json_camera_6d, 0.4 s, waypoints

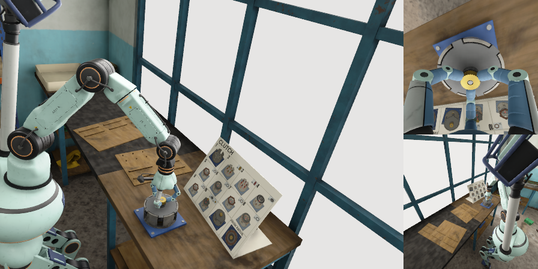R -159 267 1218, -16 88 45, 25 -41 88, 28, tips 0 -23 131, 19 10 131, -19 11 131. Base. Camera 922, 15 -87 -48
{"arm": {"position": [-0.159, 0.267, 1.218], "rotation": [-0.954, -0.255, 0.158, 0.254, -0.406, 0.878], "gripper": 0.028, "thumb": [0.000, -0.023, 0.131], "index": [0.019, 0.010, 0.131], "middle": [-0.019, 0.011, 0.131]}, "base": [0.000, 0.000, 0.000]}

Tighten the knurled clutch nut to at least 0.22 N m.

{"arm": {"position": [-0.160, 0.267, 1.217], "rotation": [-0.440, -0.491, 0.752, 0.881, -0.073, 0.467], "gripper": 0.013, "thumb": [0.000, -0.017, 0.128], "index": [0.011, 0.005, 0.127], "middle": [-0.013, 0.006, 0.127]}, "base": [0.000, 0.000, 0.000]}
